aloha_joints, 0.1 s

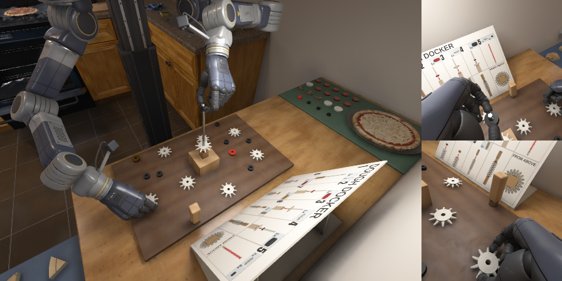R joints 58 52 -76 68 84 -58 -19, 553 -233 31, -16 38 -91, 92 38 0, 23, tips 15 20 124, 15 73 125, 7 43 74, -10 40 66, -21 39 60. L joints 31 90 -80 99 68 -63 72, 520 -11 270, -6 -40 -91, -99 14 0, 8, tips 17 -30 107, 18 -62 107, 6 -44 68, -10 -41 60, -21 -40 54. Torso joints 589. Base. Camera 878 -225 584, -57 39 -72, 55 84 2
[0.550, 1.571, -1.403, 1.735, 1.180, -1.102, 1.259, 0.08, 0.017, -0.030, 0.107, 0.018, -0.062, 0.107, 0.006, -0.044, 0.068, -0.010, -0.041, 0.060, -0.021, -0.040, 0.054, 1.009, 0.901, -1.328, 1.192, 1.464, -1.012, -0.326, 0.24, 0.015, 0.020, 0.124, 0.015, 0.073, 0.125, 0.007, 0.043, 0.074, -0.010, 0.040, 0.066, -0.021, 0.039, 0.060, 0.589, 0.000, 0.000, 0.000]

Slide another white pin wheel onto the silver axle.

[0.556, 1.541, -1.455, 1.743, 1.135, -1.057, 1.277, 0.05, 0.017, -0.030, 0.105, 0.019, -0.058, 0.105, 0.006, -0.044, 0.067, -0.010, -0.041, 0.061, -0.021, -0.040, 0.055, 1.010, 0.905, -1.327, 1.197, 1.465, -1.016, -0.319, 0.20, 0.015, 0.022, 0.124, 0.015, 0.070, 0.125, 0.007, 0.044, 0.073, -0.010, 0.040, 0.066, -0.021, 0.039, 0.060, 0.586, 0.000, 0.000, 0.000]
